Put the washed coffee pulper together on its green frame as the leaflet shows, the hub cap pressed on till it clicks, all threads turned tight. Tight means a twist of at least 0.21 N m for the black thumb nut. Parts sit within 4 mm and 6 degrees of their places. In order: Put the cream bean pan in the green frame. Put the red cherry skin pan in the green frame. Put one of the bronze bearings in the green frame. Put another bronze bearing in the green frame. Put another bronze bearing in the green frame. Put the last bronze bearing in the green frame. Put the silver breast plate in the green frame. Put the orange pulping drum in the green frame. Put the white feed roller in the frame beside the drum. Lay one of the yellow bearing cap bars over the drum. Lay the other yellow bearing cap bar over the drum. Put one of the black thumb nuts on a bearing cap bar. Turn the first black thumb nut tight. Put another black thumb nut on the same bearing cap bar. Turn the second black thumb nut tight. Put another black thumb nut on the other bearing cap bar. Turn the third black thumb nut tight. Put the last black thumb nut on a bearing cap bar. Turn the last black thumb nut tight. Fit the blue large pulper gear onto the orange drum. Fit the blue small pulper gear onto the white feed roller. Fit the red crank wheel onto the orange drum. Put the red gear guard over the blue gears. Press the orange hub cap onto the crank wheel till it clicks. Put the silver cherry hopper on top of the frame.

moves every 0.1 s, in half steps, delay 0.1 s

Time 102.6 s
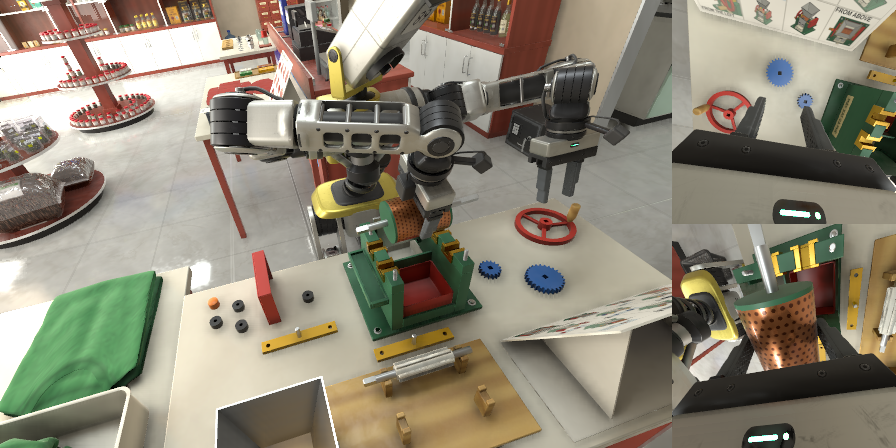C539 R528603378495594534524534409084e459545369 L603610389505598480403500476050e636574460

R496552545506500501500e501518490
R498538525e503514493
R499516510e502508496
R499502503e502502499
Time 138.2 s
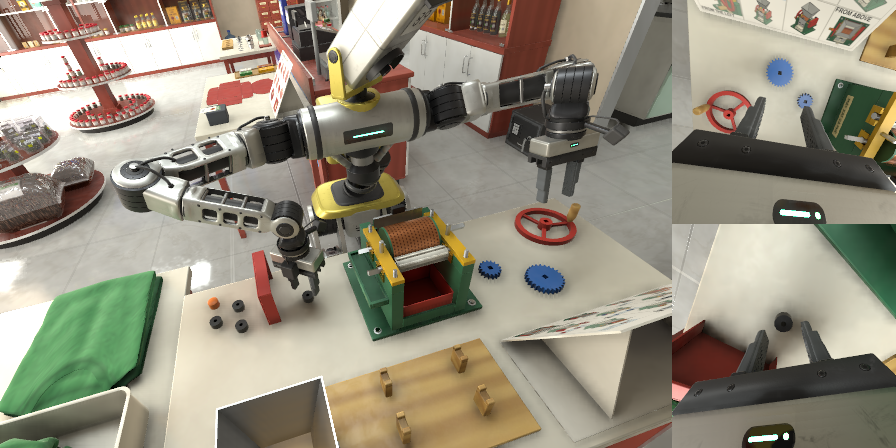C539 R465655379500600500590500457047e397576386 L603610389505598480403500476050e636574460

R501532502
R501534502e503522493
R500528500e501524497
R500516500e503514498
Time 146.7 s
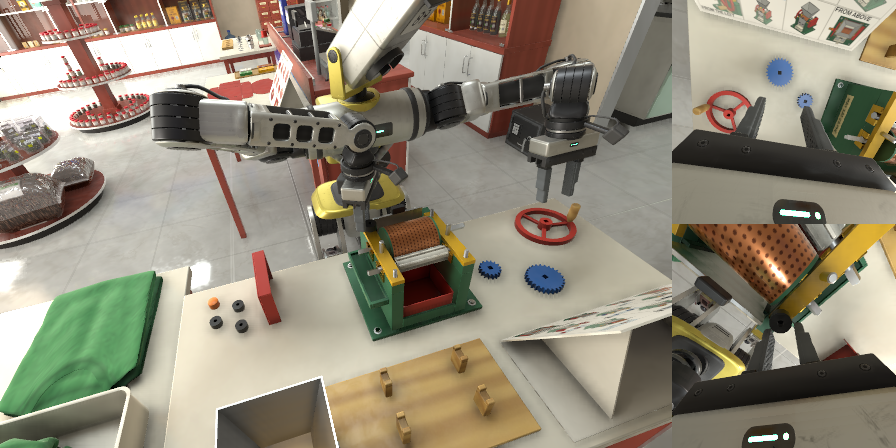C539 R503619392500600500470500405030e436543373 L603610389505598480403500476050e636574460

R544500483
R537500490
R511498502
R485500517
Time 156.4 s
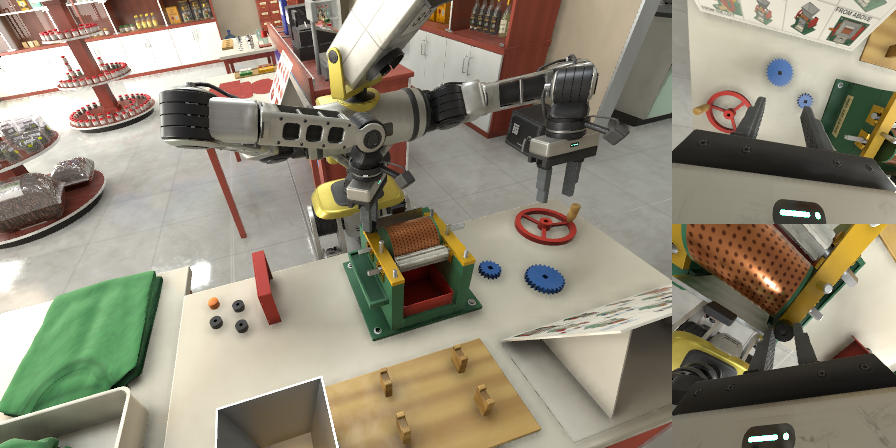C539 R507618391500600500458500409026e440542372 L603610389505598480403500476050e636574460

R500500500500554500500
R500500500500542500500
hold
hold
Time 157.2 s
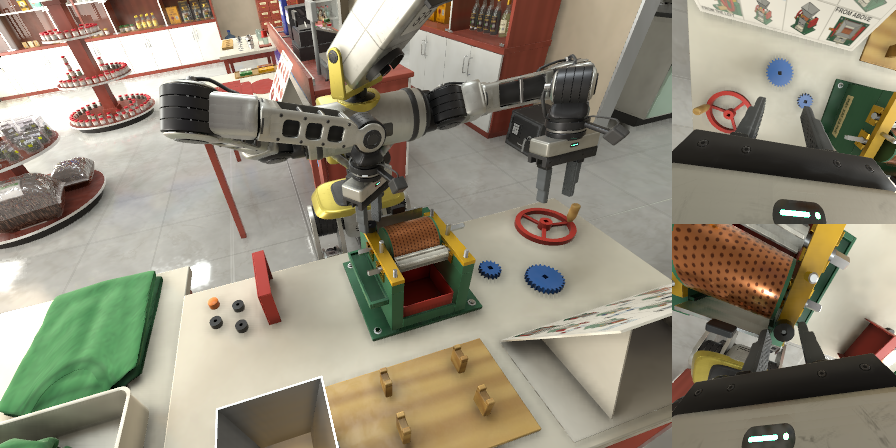C539 R507619391500600500436500423039e441540374 L603610389505598480403500476050e636574460

R500496500
R500478500
R499460498500498500500
R496458498
R491464497500498500500
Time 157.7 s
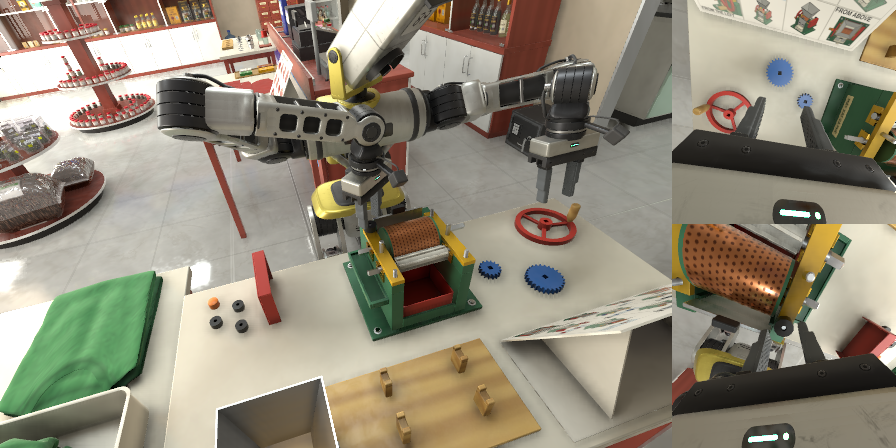C539 R506613391500600500437500423039e438539375 L603610389505598480403500476050e636574460

R466480489500494500500
R441498479500490500500
R418512470500488500500
R406518466500486500500e398544526
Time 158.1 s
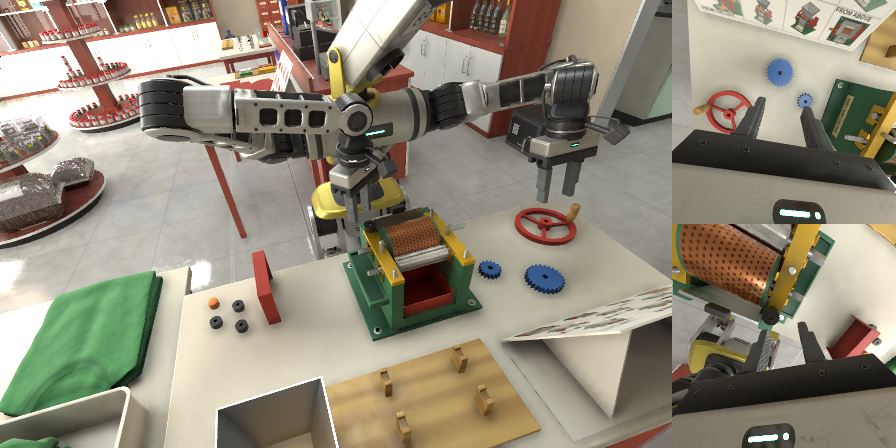C539 R497610387500600500441500419039e424543378 L603610389505598480403500476050e636575460

R402522464500486500500e395550537
R401524465498486501500
R399526463499486503500
R401526462499486503500
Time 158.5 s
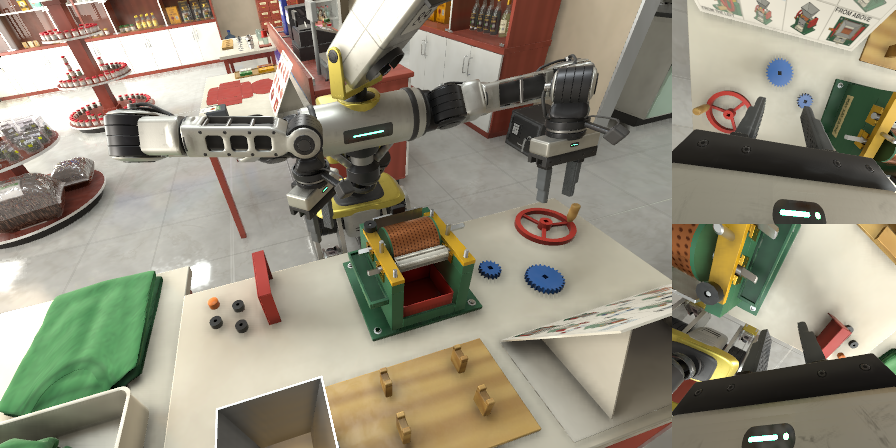C539 R478614381501600500449500414039e406552385 L603610389505598480403500476050e636574460

R401526462498486501500
R399524463498484501500
R399526463501484502500
R402528464501486502500
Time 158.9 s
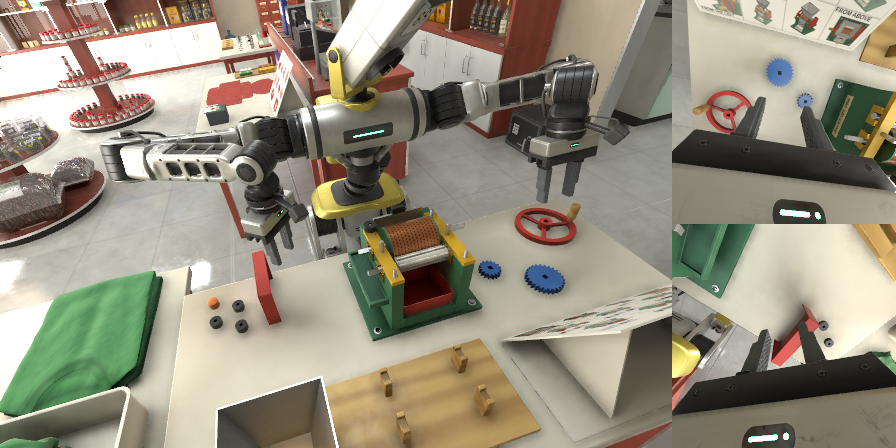C539 R456619372501600500459500409039e389568399 L603610389505598480403500476050e636574460

R405538464498488501500
R410550465498488501500
R424568471499488503500
R441584476499490503500
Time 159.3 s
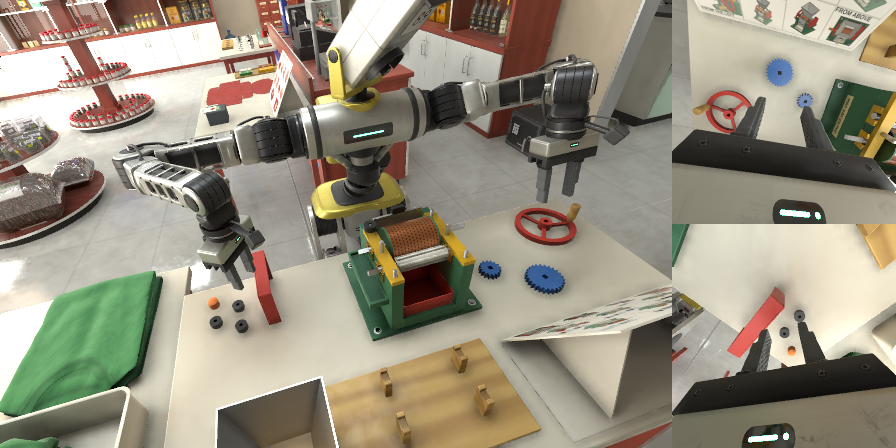C539 R434630364501600500469500405039e381582415 L603610389505598480403500476050e636574460

R463592484
R477592491498498501500
R490576495
R498552497
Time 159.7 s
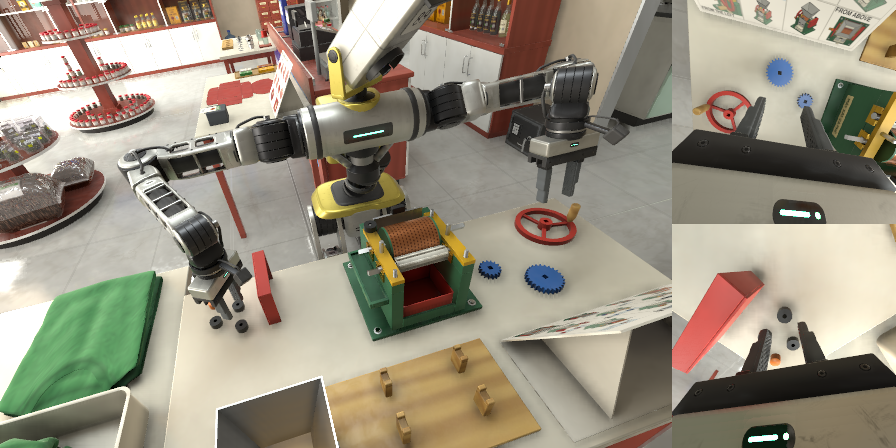C539 R427647361500600500473501404039e381583416 L603610389505598480403500476050e636574460

R502526499
hold
R500500500
hold
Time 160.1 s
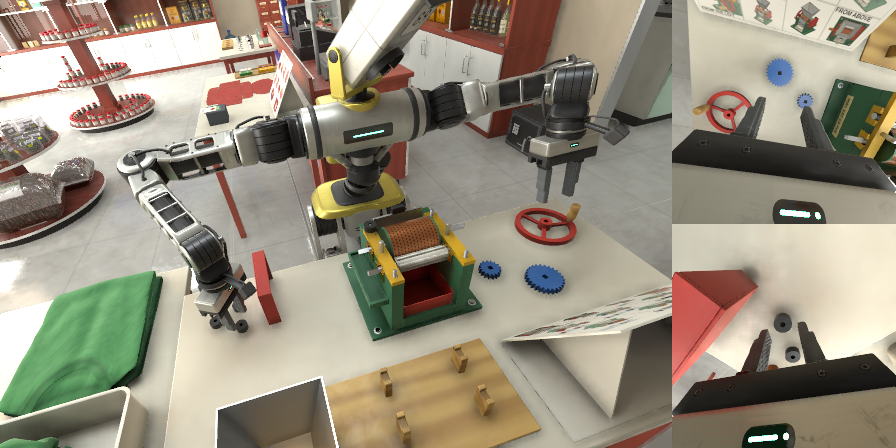C539 R426654361500600500473500404039e381583415 L603610389505598480403500476050e636574460

R500502500500500500508
R501516502
R501532502
R501534502
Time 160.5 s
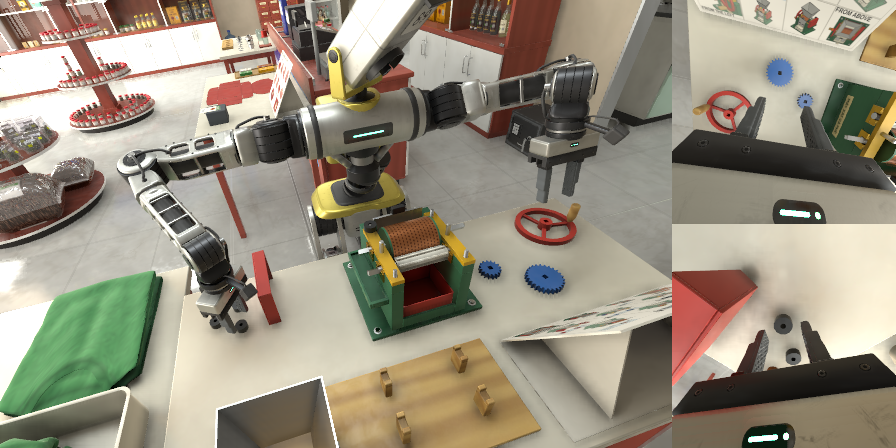C539 R426657361500600500473500404047e381583415 L603610389505598480403500476050e636574460

R501528502
R500516500
hold
hold
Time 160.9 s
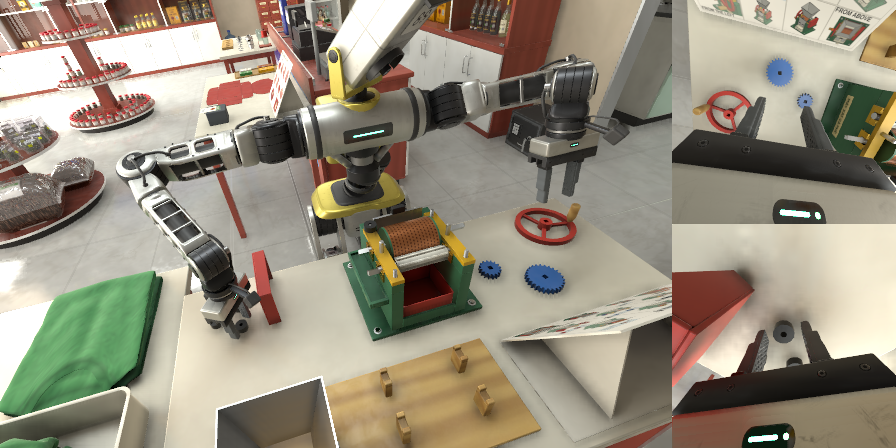C539 R427662361500600500473500404047e382583413 L603610389505598480403500476050e636574460

hold
R501500502500500500460
R501500502500500500460
R500500500500500500460
R500500500500500500490
R500490500500500500490
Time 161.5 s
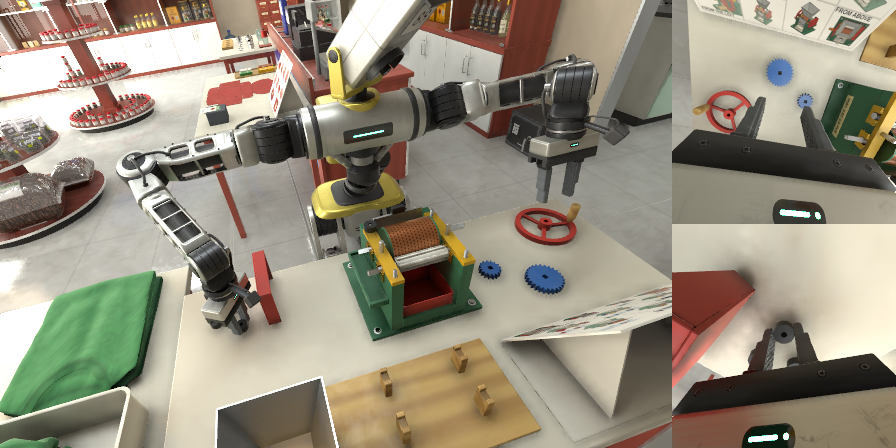C539 R427662362500600500473500404027e382583413 L603610389505598480403500476050e636574460

R500470500500500500490
R499444498
R499422498
R504410499
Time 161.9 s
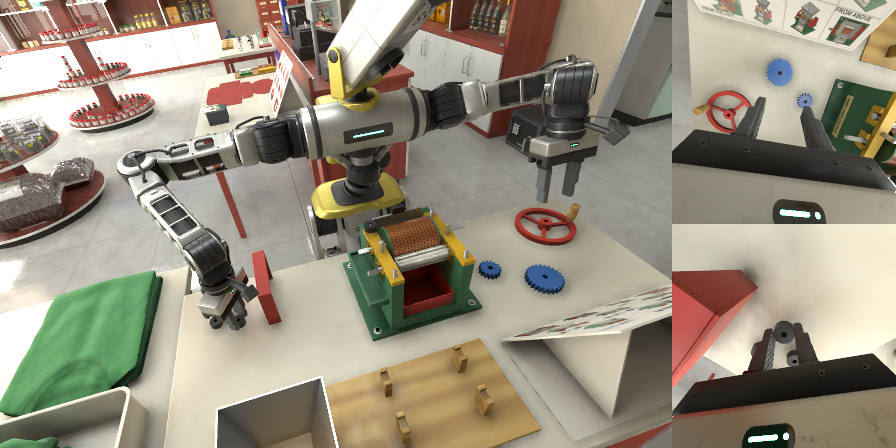C539 R426655361500600500473500404027e381583415 L603610389505598480403500476050e636574460

R509406499
R522414497
R546426497500502500500
R569442496500504500500
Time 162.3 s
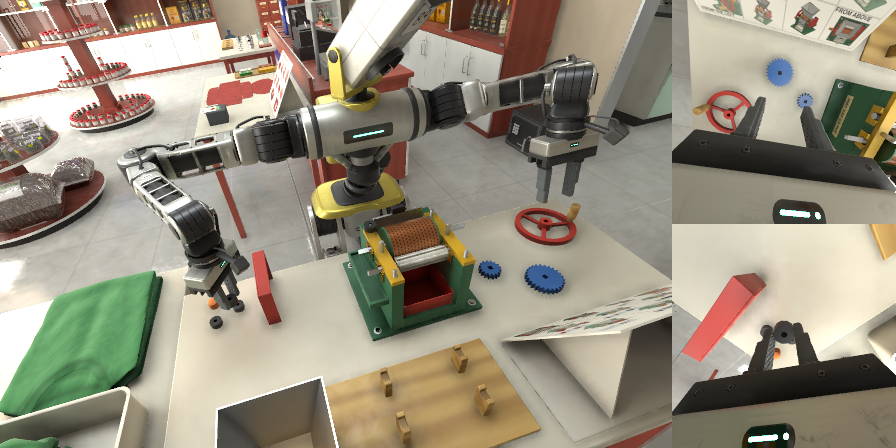C539 R430633361500600499472500404027e382581413 L603610389505598480403500476050e636574460

R585456495502506499500
R595470495502506499500
R599478495500504500500e547454419
R599482495500504500500
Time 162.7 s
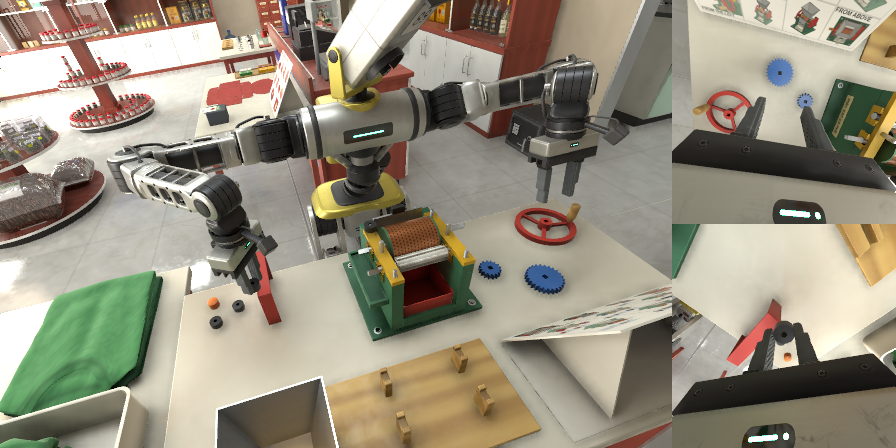C539 R447625360500600500469500405027e387575401 L603610389505598480403500476050e636574460

R598482493500506500500
R599486495501506497500
R601484494501506497500
R601484494499506498500e580466440
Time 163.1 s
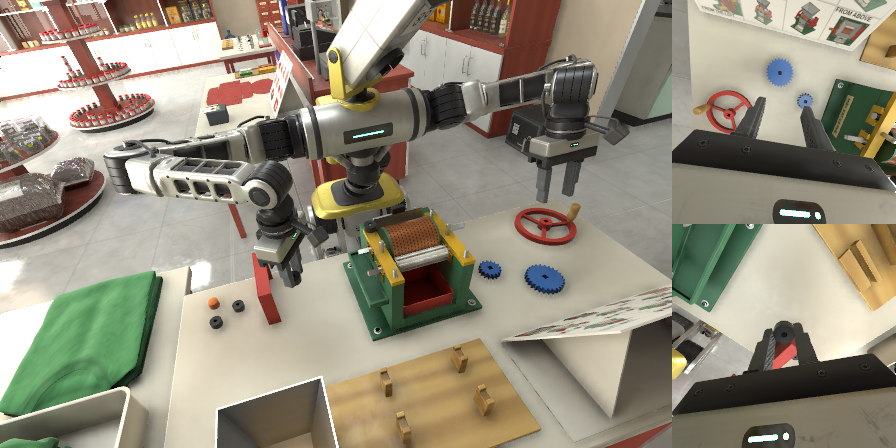C539 R471621359500600500465500406027e405564380 L603610389505598480403500476050e636574460

R601484494500506500500e585466447
R598484493500506500500e589472454
R598484493499504498500e589478461
R597484494499504498500e590480470
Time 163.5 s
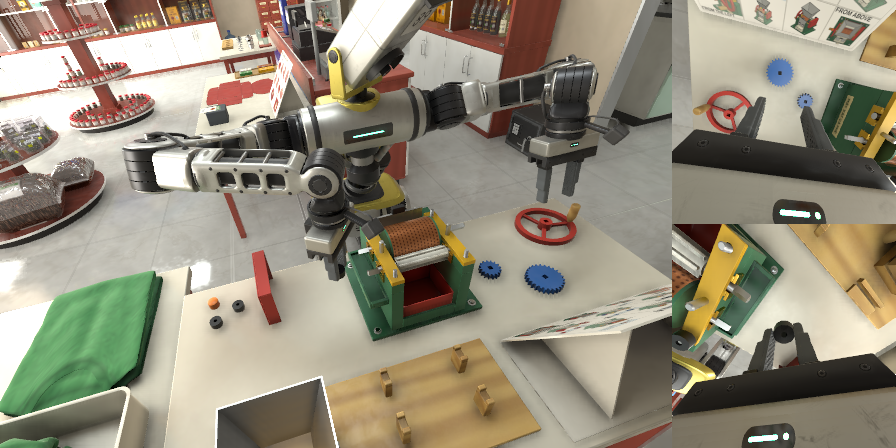C539 R493617358499600500460500408027e425558369 L603610389505598480403500476050e636574460

R595484495499506498500
R580486495
R557492496500502500500
R532496498502502499500
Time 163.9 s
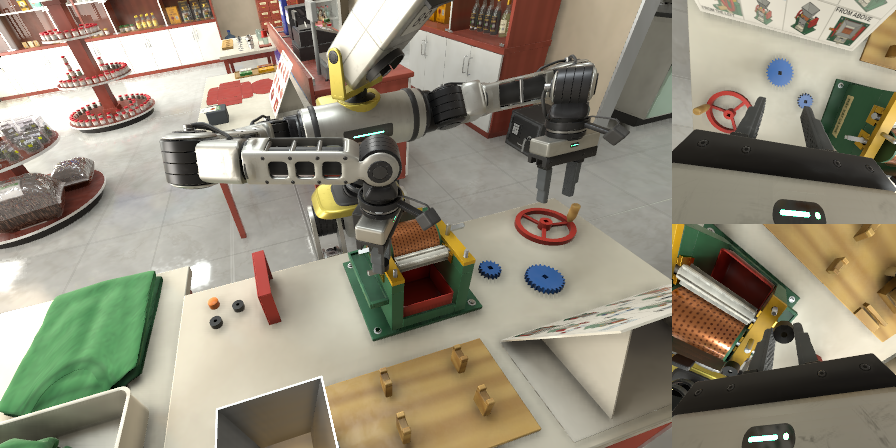C539 R512614357500600500458500409027e442555365 L603610389505598480403500476050e636575460

R513498498
hold
hold
hold
R500504500498500501500
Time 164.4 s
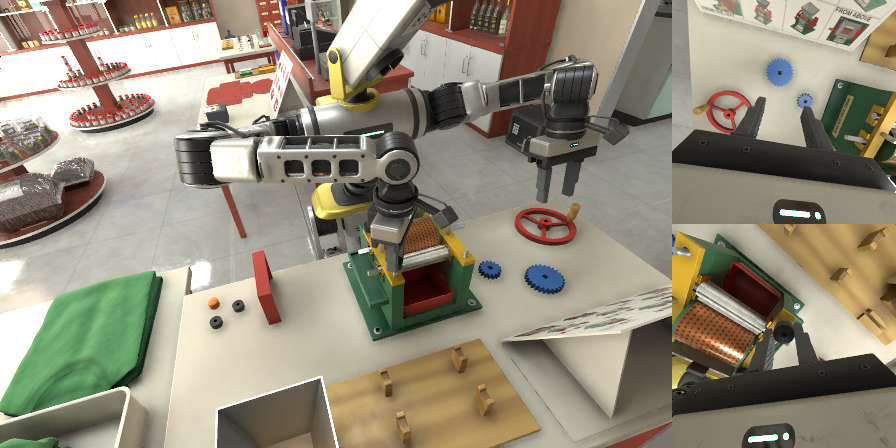C539 R515614357500600501457501410027e444555365 L603610389505598480403500476050e636575460

R500508500
R500512500
R500512500
R500510500
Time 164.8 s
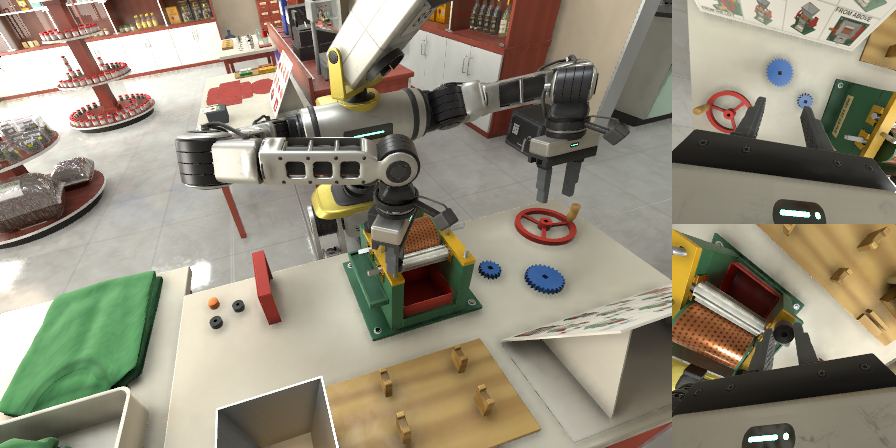C539 R515615357500600500457500410027e444556365 L603610389505598480403500476050e636575460

R500510500
R500512500
R500512500500506500500
R500508500500538500500
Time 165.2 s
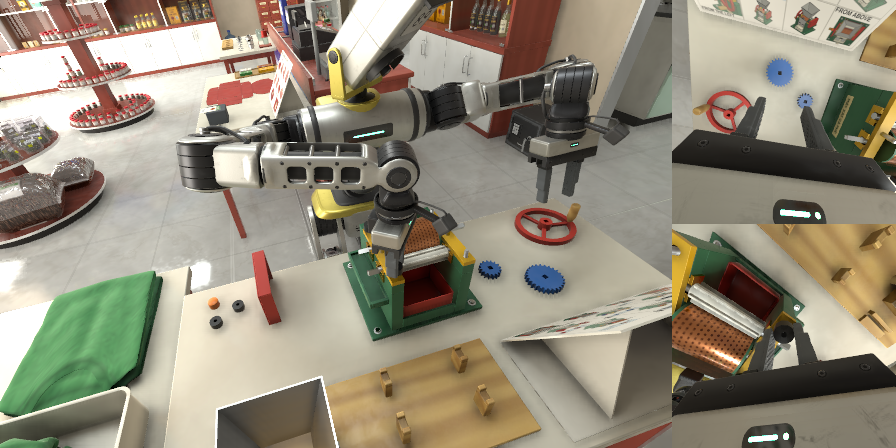C539 R515618356500600500456500410027e444557365 L603610389505598480403500476050e636575460

R500504500500574500500
R500504500500592500500e504480507
R500504500500592500500
R500504500500560500500
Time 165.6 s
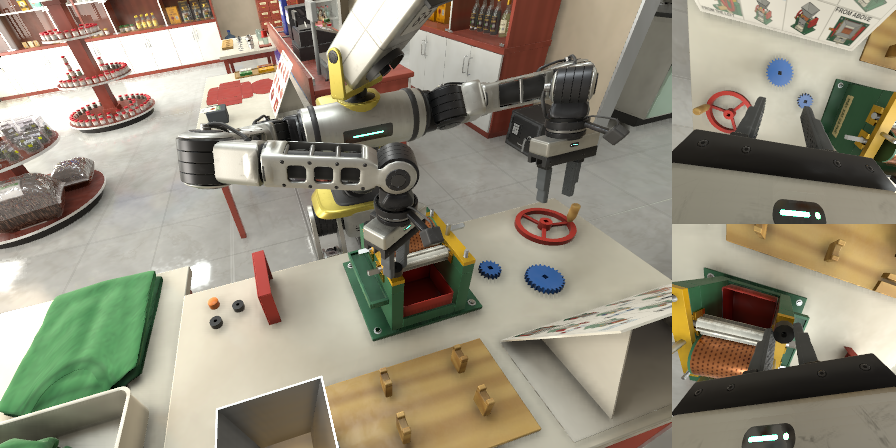C539 R515618356500600500421500439027e444555365 L603610389505598480403500476050e636574460

R500504500500524500500
hold
hold
R497504517500500500510
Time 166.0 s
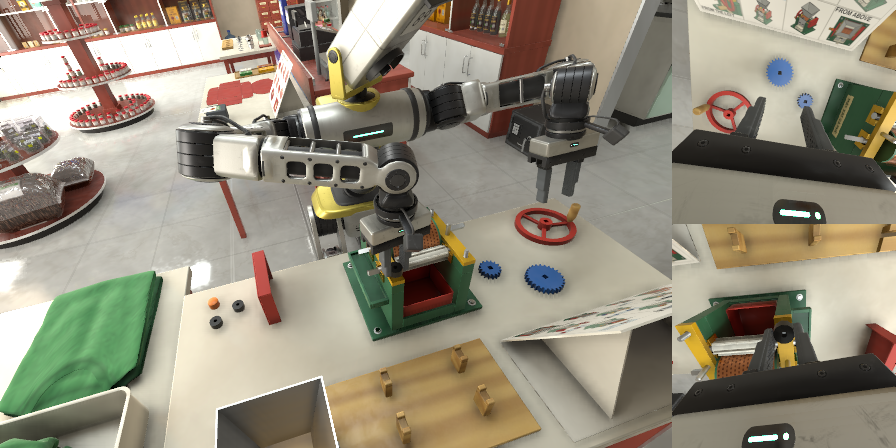C539 R515618356500600500407500462027e445553366 L603610389505598480403500476050e636574460

R494506530
R491504523
R490500499
R498500475
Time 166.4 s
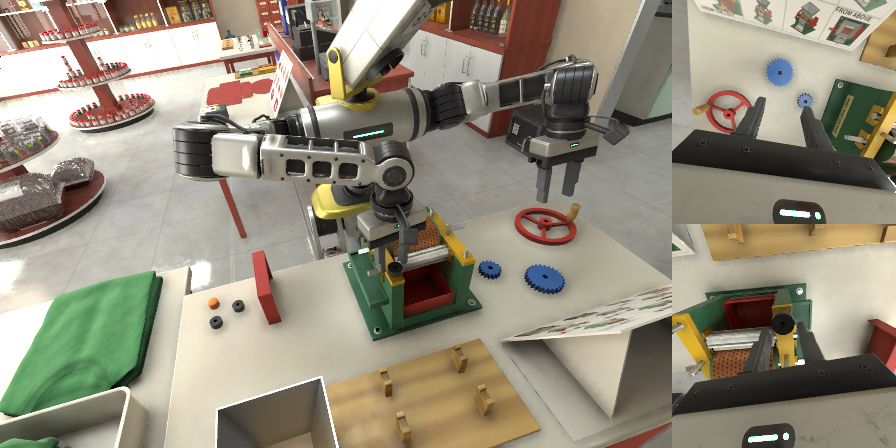C539 R514619360500600499407500462037e443553366 L603610389505598480403500476050e636574460

R510500460500500500492
R518500462
R516500470
R509500496
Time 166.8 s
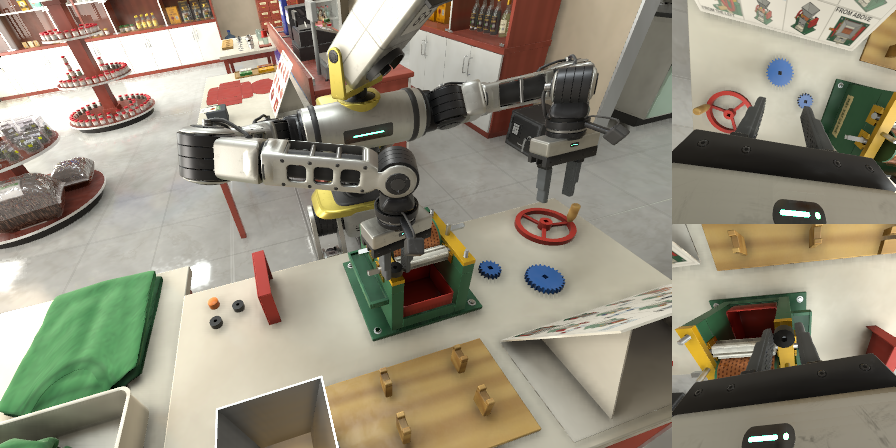C539 R516619354500600500407500462029e445554365 L603610390505598480403500476050e636574460

R504500524
R493498540
R486498548
R484498530
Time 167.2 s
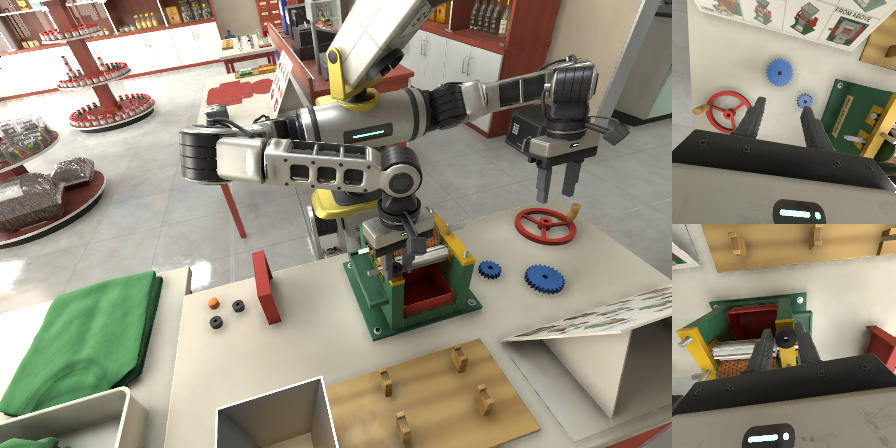C539 R515619358499600499407499462031e444553366 L603610389505598480403500476050e636574460

R490498507
R497500478
R509502458
R515500457
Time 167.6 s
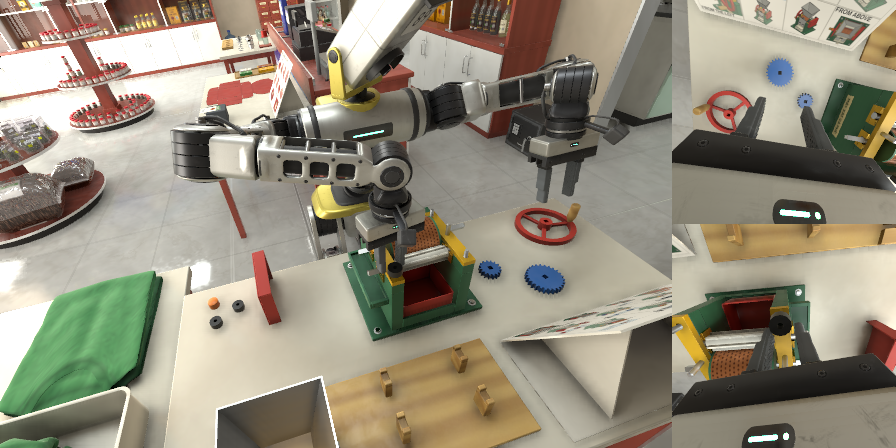C539 R514619358500600500408500462030e444554366 L603610390505598480403500476050e636574460

R517500467
R511500495
R504500524
R490500540e488486508
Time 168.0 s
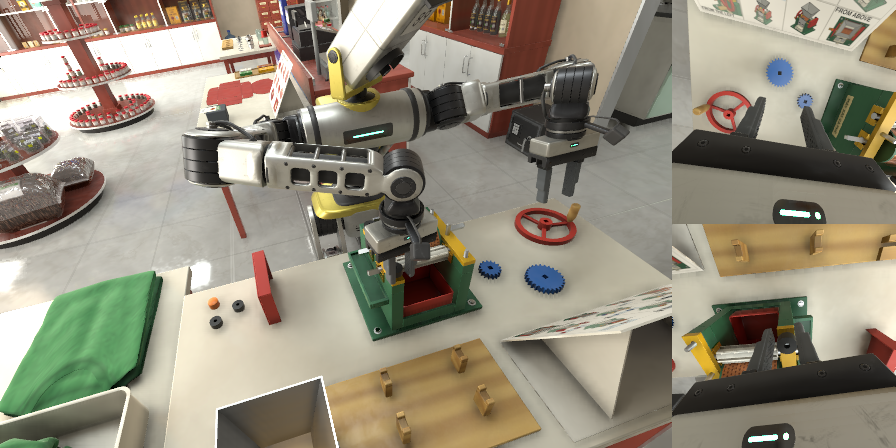C539 R517619353500600500407500462029e447555365 L603610389505598480403500476050e636574460

R483500547e482484509
R485500531
R489500505
R496500476
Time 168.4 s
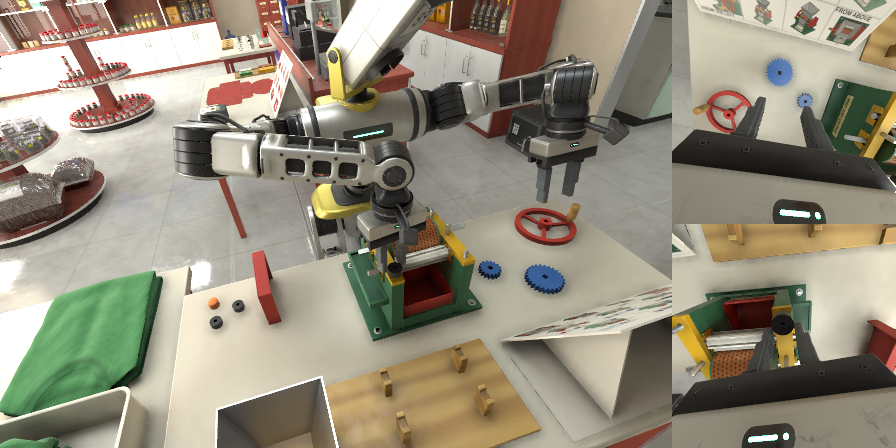C539 R514619360500600499407500462029e443553367 L603610389505598480403500476050e636574460

R507500460
R515500457
R516500466
R511498495
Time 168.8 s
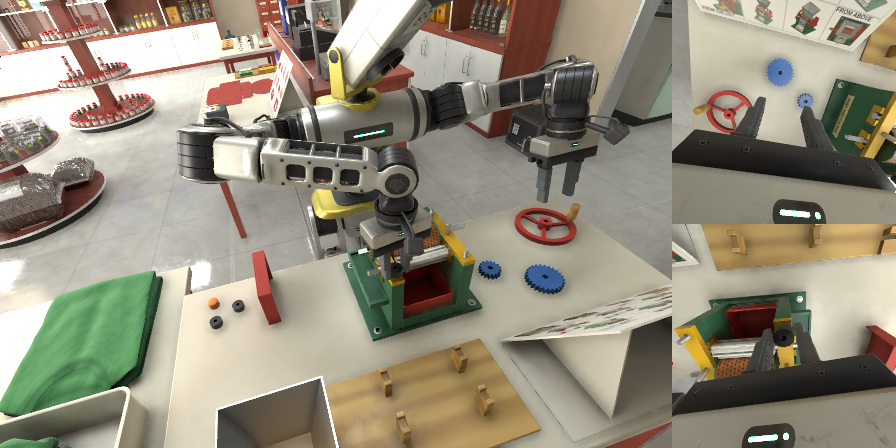C539 R516619354500600500408500462030e445554366 L603610390505598480403500476050e636574460

R504500524
R492500539
R485500546
R485500531
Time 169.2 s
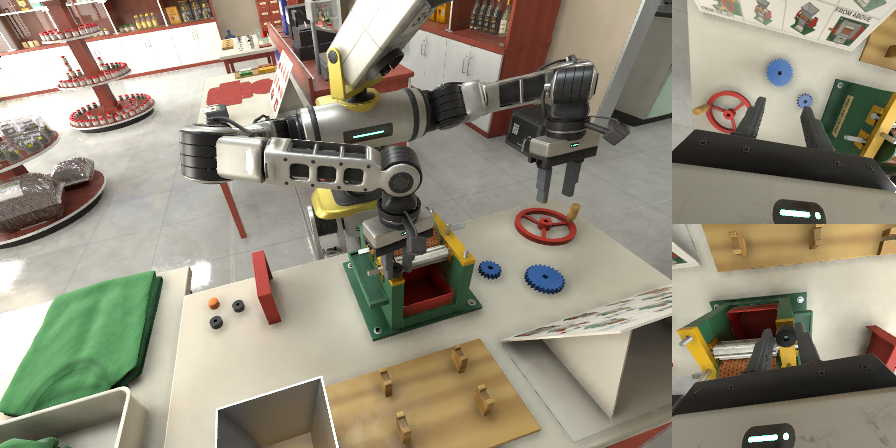C539 R516619356500600499407499462031e445553366 L603610389505598480403500476050e636574460

R489498505
R496500476
R509500458
R517502456
